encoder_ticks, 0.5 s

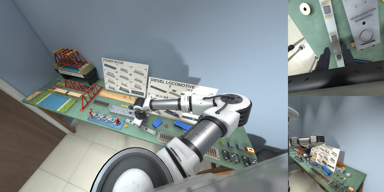R joints 76 100 -113 135 -99 67 8, 558 -71 42, 0 0 -100, 78 -63 0, 32. Torso joints 684. Base. Camera 248 -19 675, 66 -16 -73, -23 -97 0
2908,3182,764,3585,916,2808,2143,32,684,0,0,2048

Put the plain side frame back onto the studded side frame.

2899,3166,738,3575,887,2799,2151,32,684,0,0,2048
